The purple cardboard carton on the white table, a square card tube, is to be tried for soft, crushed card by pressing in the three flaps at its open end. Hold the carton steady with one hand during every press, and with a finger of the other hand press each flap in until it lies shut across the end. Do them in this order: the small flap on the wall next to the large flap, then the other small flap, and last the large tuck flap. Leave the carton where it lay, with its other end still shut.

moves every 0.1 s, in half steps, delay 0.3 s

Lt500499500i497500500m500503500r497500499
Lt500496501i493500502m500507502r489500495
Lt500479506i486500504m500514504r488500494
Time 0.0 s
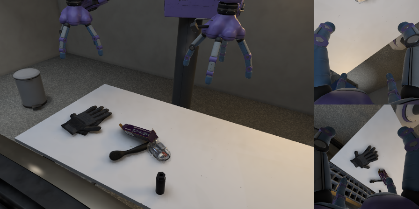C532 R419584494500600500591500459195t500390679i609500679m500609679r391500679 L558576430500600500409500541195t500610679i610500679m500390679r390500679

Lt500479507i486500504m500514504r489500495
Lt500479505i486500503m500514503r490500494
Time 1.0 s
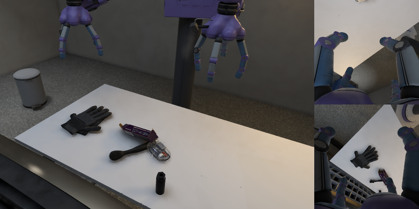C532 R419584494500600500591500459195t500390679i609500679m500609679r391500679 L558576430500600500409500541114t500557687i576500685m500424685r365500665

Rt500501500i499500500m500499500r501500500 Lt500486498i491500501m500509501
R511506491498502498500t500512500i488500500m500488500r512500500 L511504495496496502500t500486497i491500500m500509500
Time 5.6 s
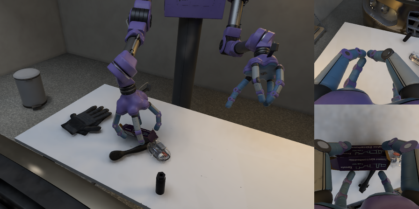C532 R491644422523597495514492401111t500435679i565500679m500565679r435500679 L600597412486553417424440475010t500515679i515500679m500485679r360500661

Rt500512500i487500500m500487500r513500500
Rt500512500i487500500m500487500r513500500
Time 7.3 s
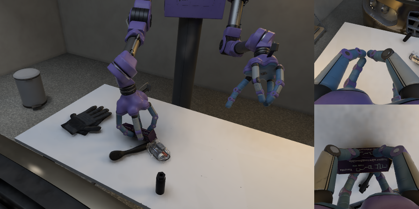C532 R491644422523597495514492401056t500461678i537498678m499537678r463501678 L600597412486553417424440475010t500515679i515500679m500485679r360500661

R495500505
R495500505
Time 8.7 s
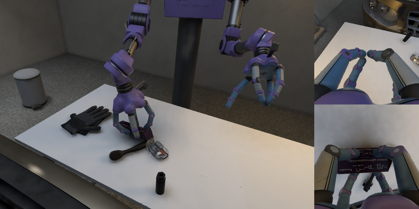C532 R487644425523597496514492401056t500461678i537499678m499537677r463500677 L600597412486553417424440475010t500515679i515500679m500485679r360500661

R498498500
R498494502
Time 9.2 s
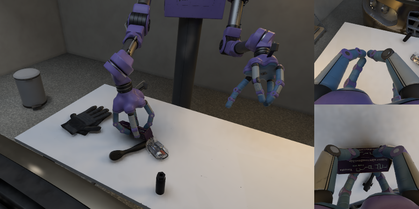C532 R487643425523597495514492401056t500461678i537499678m499537677r463500677 L600597412486553417424440475010t500515679i515500679m500485679r360500661

R498486500
R500486500
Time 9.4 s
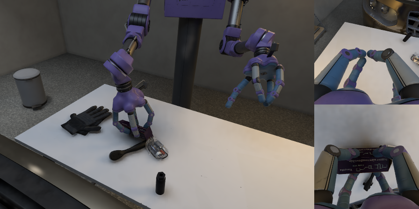C532 R487642425523597495514492401056t500461678i537499678m499537677r463500677 L600597412485553417424440475010t500515679i515500679m500485679r360500661

R500488500
hold
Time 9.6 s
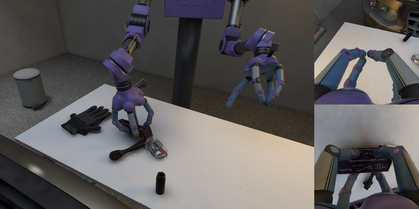C532 R487641426523597495514492401056t500461678i537499678m499537678r463500677 L600597412485553417424440475010t500515679i515500679m500485679r360500661

R500498500
hold
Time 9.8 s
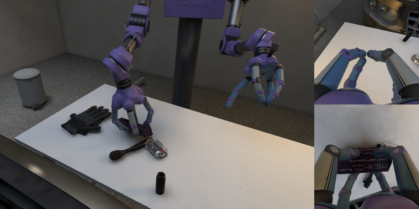C532 R486640425523597495514492401056t500461678i537499678m499537678r463500677 L600597412485553417424440475010t500515679i515500679m500485679r360500661

hold
R500484500i491507496m508492497
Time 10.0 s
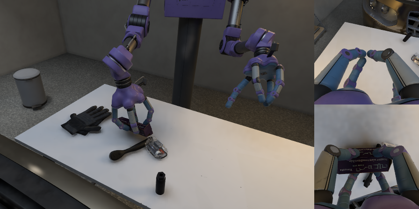C532 R486639426523597495514492401056t500461678i537499678m499537678r463500677 L600597412486553417424440475010t500515679i515500679m500485679r360500661

R500468498 L500500498
R503454496500506500500 L498500498
R507452493500512498500 L496500497
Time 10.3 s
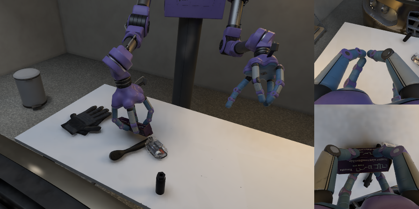C532 R486639426523597495514492401056t500461678i537499678m499537678r463500677 L600597412486553417424440475010t500515679i515500679m500485679r360500661

R513462488502520498500 L494498497
R516476484504528498500 L493498495
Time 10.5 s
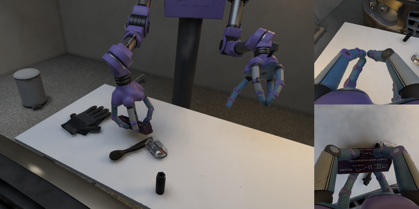C532 R486635425523597495514492401056t500461678i537499678m499537678r463500677 L600597412485553417424440475010t500515679i515500679m500485679r360500661

R522484479501534496500 L491500493500502500500
R521486477501536496500 L487498494
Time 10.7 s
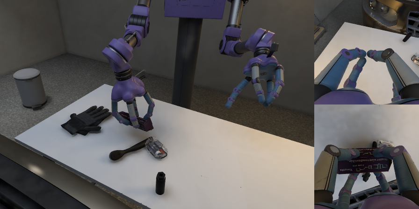C532 R487630424523597494510491401056t500461678i537499678m499537678r463500677 L599597412485553417424440475010t500515679i515500679m500485679r360500661

R522488479502536498500 L485498492
R522488479502536498500 L485498490500500502500
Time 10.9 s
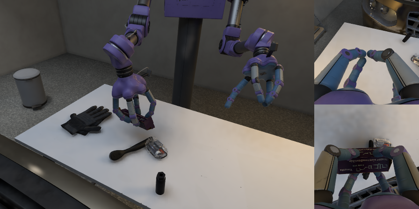C532 R489627423523597493499493400056t500461678i537499678m499537678r463500677 L598596411486553417424440475010t500515679i515500679m500485679r360500661

R522490479501536496500 L483498490
R519490477501536496500 L480498488500502500500
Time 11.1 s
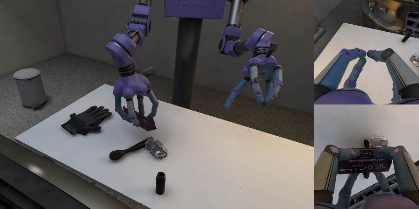C532 R491626420524597490486493401056t500461678i537499678m499537678r463500677 L597596410485553417424440476010t500515679i515500679m500485679r360500661

R520492479502536498500 L478498485500502500500
R522492479500536498500 L478496485500502502500
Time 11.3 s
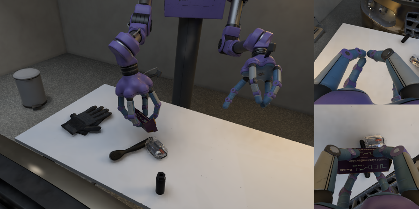C532 R494625418523597488472494404056t500461678i537499678m499537678r463500677 L595596409485553417424440476010t500515679i515500679m500485679r360500661

R524492479500536496500 L474498485502504502500
R522492479501536496500 L472496483502506502500
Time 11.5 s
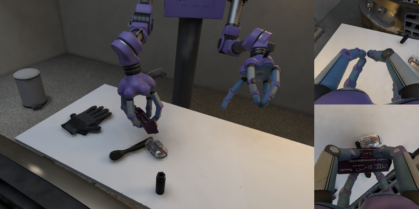C532 R496624416523596485459496409056t500461678i537499678m499537678r463500677 L593596408484553417424440476010t500515679i515500679m500485679r360500661

R522494479501534496500 L469496480502506504500
R522494481500534496500 L469498480
